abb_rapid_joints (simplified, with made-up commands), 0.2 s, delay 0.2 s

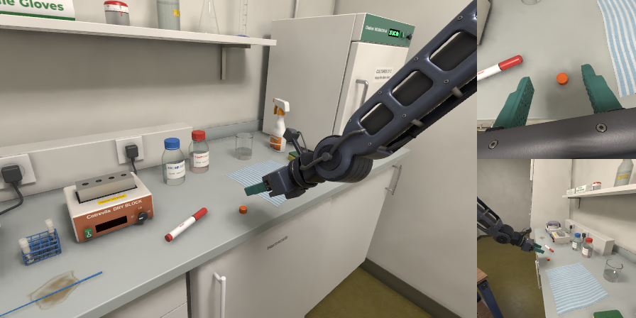R joints -34 24 22 125 -164 23 -22, 586 507 101, 49 64 -59, 80 -60 0, 58. Camera 45 508 404, 91 9 -40, 12 -99 5
MoveAbsJ [-34.0,24.5,21.8,124.6,-163.9,22.7,-21.5], v10, fine, tool0;
g_MoveTo 58.0;

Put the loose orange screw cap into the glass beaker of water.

MoveAbsJ [-28.3,34.5,29.5,120.7,-159.2,28.3,-31.7], v200, fine, tool0;
g_MoveTo 51.0;
